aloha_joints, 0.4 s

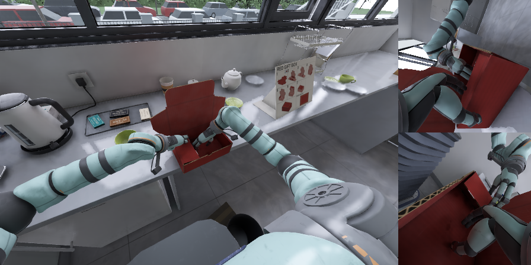R joints 26 45 -13 101 109 -97 -35, 451 -232 865, 16 2 -99, 2 100 2, 41, tips 13 14 103, 17 67 105, 4 69 106. L joints 67 26 -67 101 55 -53 14, 460 -115 921, 44 -14 -89, -5 98 -19, 55, tips 13 -5 105, 17 -73 106, 4 -72 105. Torso joints 256. Base. Head -25 42. Camera 120 -34 1382, 60 -32 -74, -42 -91 5
[1.176, 0.454, -1.168, 1.761, 0.958, -0.931, 0.242, 0.68, 0.013, -0.005, 0.105, 0.017, -0.073, 0.106, 0.004, -0.072, 0.105, 0.454, 0.782, -0.233, 1.764, 1.909, -1.690, -0.605, 0.51, 0.013, 0.014, 0.103, 0.017, 0.067, 0.105, 0.004, 0.069, 0.106, 0.256, 0.000, 0.000, 0.000, -0.437, 0.733]

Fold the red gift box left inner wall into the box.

[1.300, 0.381, -1.250, 1.602, 1.179, -1.050, 0.198, 0.52, 0.013, -0.015, 0.105, 0.018, -0.073, 0.105, 0.004, -0.064, 0.105, 0.443, 0.759, -0.233, 1.727, 1.886, -1.683, -0.649, 0.56, 0.013, 0.011, 0.104, 0.017, 0.068, 0.106, 0.004, 0.068, 0.106, 0.255, 0.000, 0.000, 0.000, -0.436, 0.733]
